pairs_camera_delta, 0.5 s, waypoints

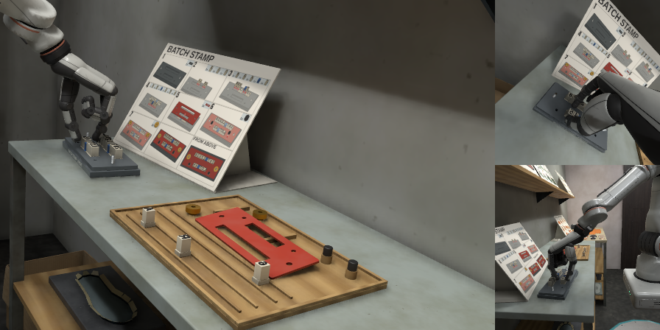R -369 -71 1305, -11 96 27, 84 -5 54, 8, tips 31 45 177, 30 90 178, 7 58 91, -14 53 83, -30 53 77. Base. Camera 388, 12 -95 -27

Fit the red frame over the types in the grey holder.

position x=+76 y=-6 z=-81 rotation rx=-1.2 ry=-1.0 rz=+2.5 grip=+1 thumb thumb_x=-1 thumb_y=-1 thumb_z=+0 index index_x=+0 index_y=+0 index_z=+0 middle middle_x=+0 middle_y=+0 middle_z=+0 ring ring_x=+0 ring_y=+0 ring_z=+0 little little_x=+1 little_y=+0 little_z=+1 | base forward=+0 left=+0 turn_left=+0.0
